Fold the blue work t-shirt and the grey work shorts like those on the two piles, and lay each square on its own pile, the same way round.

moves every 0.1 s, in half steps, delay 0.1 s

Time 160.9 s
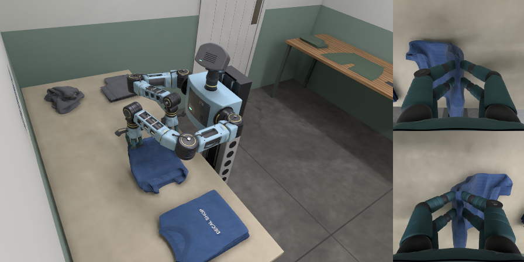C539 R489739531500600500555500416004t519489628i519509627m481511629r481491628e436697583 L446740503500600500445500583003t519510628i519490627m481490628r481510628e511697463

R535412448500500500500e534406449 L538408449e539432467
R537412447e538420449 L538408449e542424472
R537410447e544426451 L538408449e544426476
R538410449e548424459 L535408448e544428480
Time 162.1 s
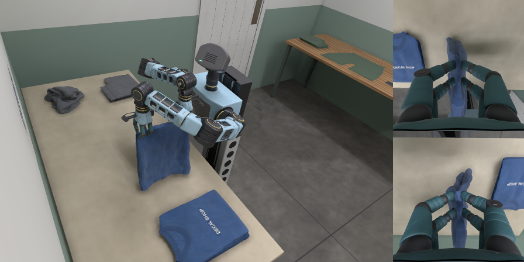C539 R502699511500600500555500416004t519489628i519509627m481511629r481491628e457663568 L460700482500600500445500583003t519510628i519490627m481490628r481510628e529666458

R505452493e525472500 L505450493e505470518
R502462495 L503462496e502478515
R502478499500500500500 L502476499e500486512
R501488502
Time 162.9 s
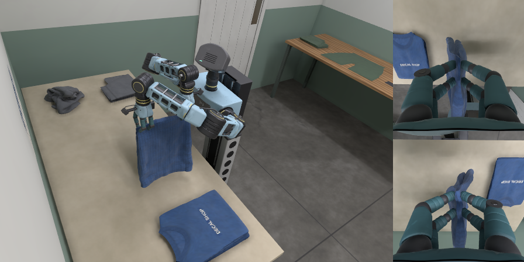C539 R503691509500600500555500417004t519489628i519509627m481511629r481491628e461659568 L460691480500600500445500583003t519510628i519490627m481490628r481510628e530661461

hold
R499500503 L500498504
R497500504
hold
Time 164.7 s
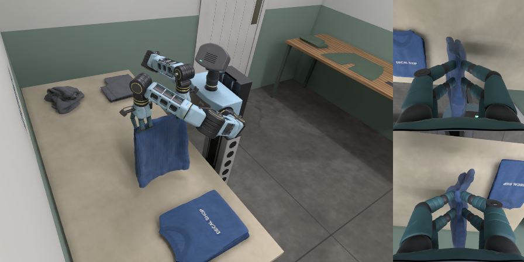C539 R496690510499600502565502424004t519489628i519509627m481511629r481491628e459656572 L457690477499600502435498576003t519510628i519490627m481490628r481510628e528661462

R440488515506468506500e491490525 L478488473503470505500
R439490513506468506500r500536472e493488524 L478490473504468507500
R438490512507468508500e497484524 L479490475504468507500
R436490508505470509500e499484523 L479490475504468507500
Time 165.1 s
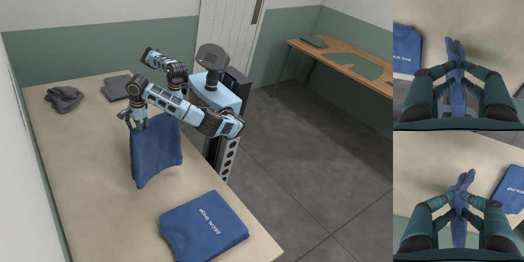C539 R486688512496600504577506437004t520489628i519509627m481511629r481491628e458654577 L453688473495600504423494564003t518510628i519491627m481490628r481510628e527661463

R433490507505470509500e497490520 L479490475504470507500
R433490507505470509500e498492517 L479490475505470509500
R432492506505468509500e500490516 L478492478505468509500
R431492504505468509500e504488516 L478492478503468510500
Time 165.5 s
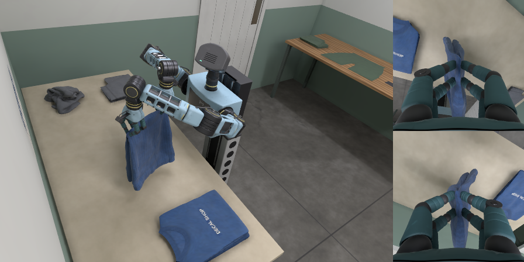C539 R474687513491599505586511451004t520489628i519509627m481510629r481491628e457653580 L449687468490599506414489549003t518510628i519491627m481490628r481510628e526662464

R430494502506468510500e504488516 L479492479503468510500r500463471
R428492501504470511500e500494512 L479494479503468510500
R427494500504468511500e494502506 L479494479504468511500
R426494498502468512500e490508503 L478496480504468511500
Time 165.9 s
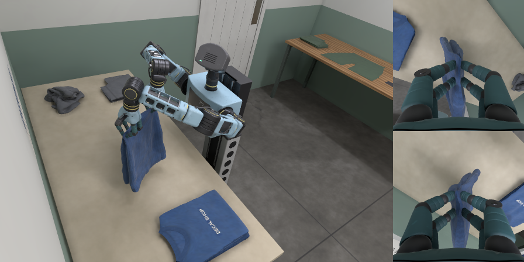C539 R463686513484599506593517467003t520489628i519509627m481510629r481491628e457651582 L446686465484599505407483533003t518510628i519491627m481490628r481510628e525662464

R425496496502468512500e488510502 L478496480502468512500
R422496495503468514500e487512501 L478496480502468512500
R418496493503466514500e488512500 L476494481502466515500
R417496491502466515500 L476494481502466515500
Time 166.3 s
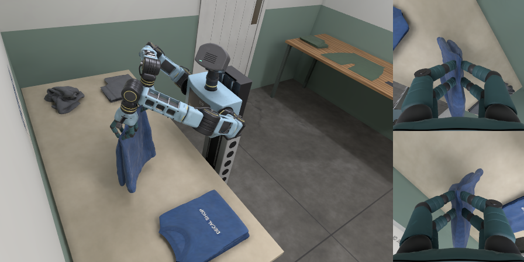C539 R449686511477597504596523484003t520489628i519509627m481510629r481491628e455653583 L441686461477597504404477516003t518510628i519491627m481490628r481510628e525662464

R418496488502466515500 L475496484502466515500
R417496487501466518500 L475496484500466516500
R416496485499466519500 L474496487500466516500
R415496483499466519500 L474496487498468517500
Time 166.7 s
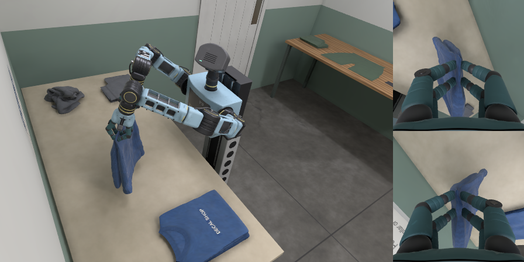C539 R437685509470595500595530500003t520489628i519508627m481510629r481491628e454654582 L437685458470595500405470499003t518510628i519491627m481490628r481510628e525662464

R417498482498468517500e490512499 L473496488498468517500
R419498481498468517500 L473498488498470517500
R420498480496470518500 L472498490498470517500
R422496479495470516500 L472498490497472515500
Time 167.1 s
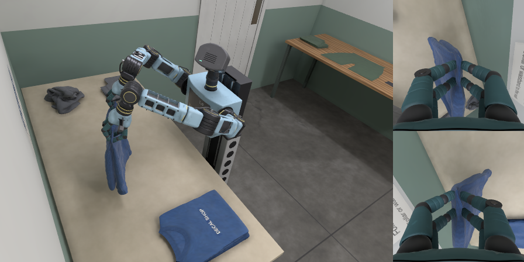C539 R421685505461592492590539519003t520489628i519508627m481510629r481491628e452657582 L432685455461592492410460482003t518510628i519491627m481490628r481510628e525662464

R427498479495472516500 L473498492495472516500
R429498480495474516500 L473498492494474515500
R433500478494476515500 L473498492494476515500
R436498479493478516500 L473498492496478514500
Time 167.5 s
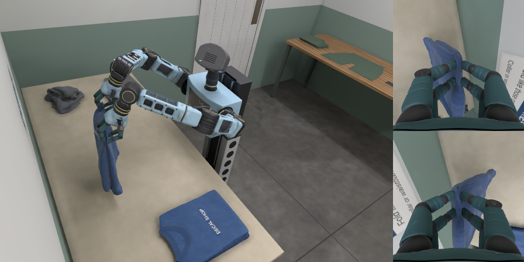C539 R409685501456588485583547530003t520489628i519508627m481510629r481491628e450660581 L427685453455588483417452470003t518510628i519491627m481490628r481510628e524662466

R437500478493478516500 L473500492496478514500
R439500477493480516500 L471502493494480515500
R442502477493480513500 L471502493493480513500m500536472
R443502476493480513500 L471502493493482513500
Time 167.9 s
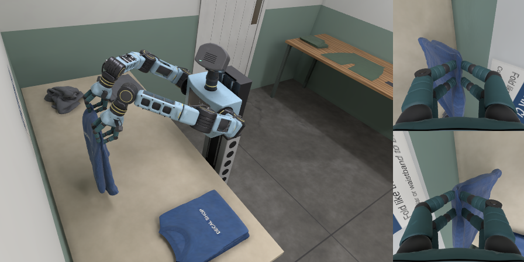C539 R398685497452584476576554538003t520489628i519508627m481510629r481491628e449663579 L421685452452584476425446462003t518510628i519491627m481491628r481510628e522662468

R446502477493482513500 L473502492493482513500
R449504478493484513500 L472502495492484511500
R457502480492486511500 L476502495494486510500
R467502486493490508500 L482502496495490507500
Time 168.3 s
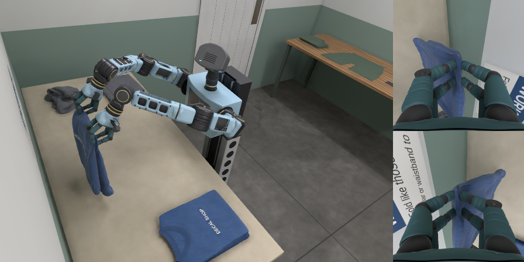C539 R390686494450581470569558542003t520489628i519508627m481510629r481491628e448666577 L417686450450581469431441458003t518510628i519491627m481491628r481510628e519662470

R482500492 L491502496
R494498497497496504500 L497500499
L501498502499498503500
L504498503
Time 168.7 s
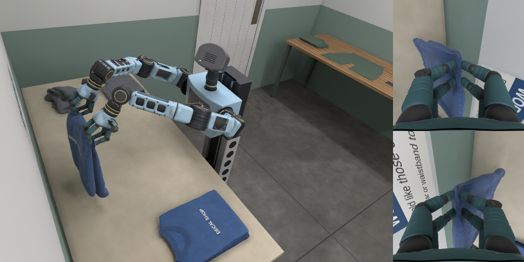C539 R387686492449579466566561543003t520489628i519508627m481510629r481491628e448668575 L415686449449579466434439457003t518510628i519491627m481491628r481510628e517663471

hold
hold
hold
hold
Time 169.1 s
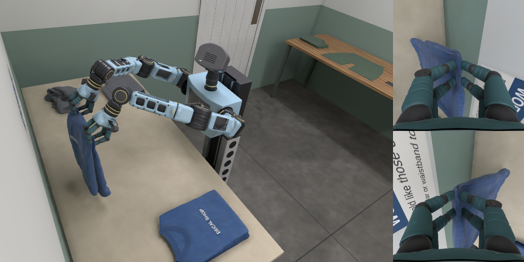C539 R387686492449579466566561543003t520489628i519508627m481510629r481491628e448668575 L415686449449579466434438457003t518510628i519491627m481491628r481510628e517663471

hold
R505498502 L504498500
hold
hold
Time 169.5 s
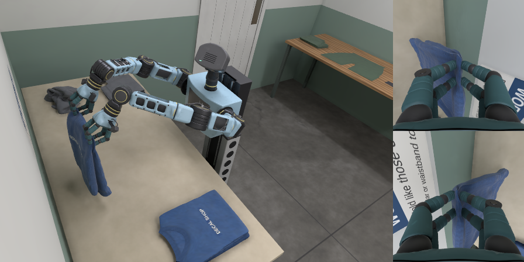C539 R387686492449579466566561543003t520489628i519508627m481510629r481491628e448668575 L415686449449579466434438457003t518510628i519491627m481491628r481510628e518663471

L505498502
hold
hold
hold
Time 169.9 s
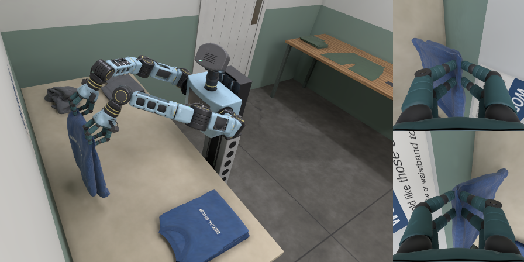C539 R387686492449579466566561543003t520489628i519508627m481510629r481491628e448668575 L415686449449579466434438457003t518510628i519491627m481491628r481510628e518663471

hold
hold
hold
hold
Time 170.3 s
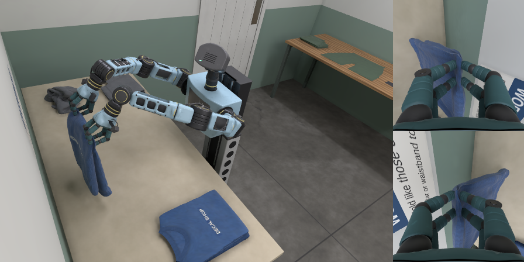C539 R387686492449579466566561543003t520489628i519508627m481510629r481491628e448668575 L415686449449579466434438457003t518510628i519491627m481491628r481510628e518663471

hold
hold
hold
hold
hold
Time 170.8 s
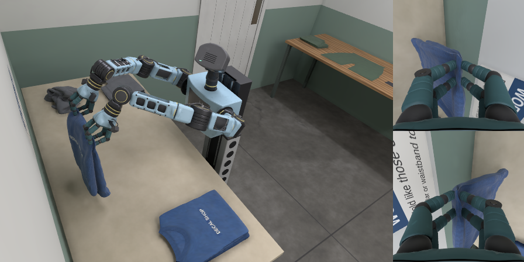C539 R387686492449579466566561543003t520489628i519508627m481510629r481491628e448668575 L415686449449579466434438457003t518510628i519491627m481491628r481510628e518663471

hold
hold
hold
hold
hold
hold
hold
hold
hold
hold
hold
hold
hold
Lt501474484
hold
hold
Li500535473
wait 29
B499502500
B497508500
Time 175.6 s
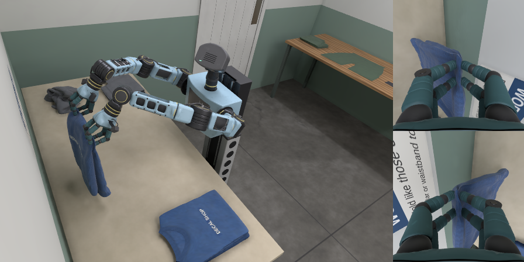C539 R387686492449579466566561543003t520489628i519508627m481510629r481491628e448668575 L415686449449579466434438457003t517510628i519491627m481491628r481510628e518663471

B495516500
B492525501
B490533501
B487540501
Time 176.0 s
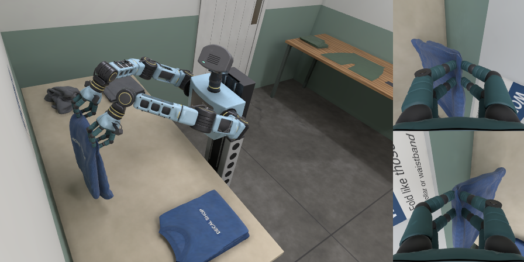C539 R393686487449579466566561543003t520489628i519508627m481510629r481491628e453668571 L421686444449579465434438457003t517510628i519491627m481491628r481510628e523663467

B485547501
B483553501
B482557501
B481561501
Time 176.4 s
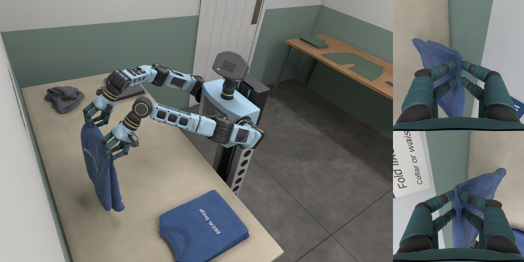C539 R410686472449579466566561543003t520489628i519508627m481510629r481491628e469668558 L438686430449579465434438457003t517510628i519491627m481491628r481510628e539663454

B480565501
B479567501
B478568502
B478568502
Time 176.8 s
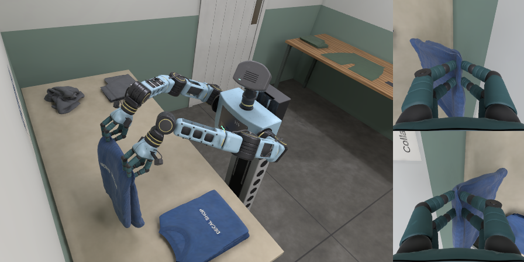C539 R436686450449579466566561544003t520489628i519508627m481510629r481491628e496668534 L464686408449579465435438456003t517510628i519491627m481491628r481510628e567663430

B478568501
B479566501
R502500503 B480562501
B482558501
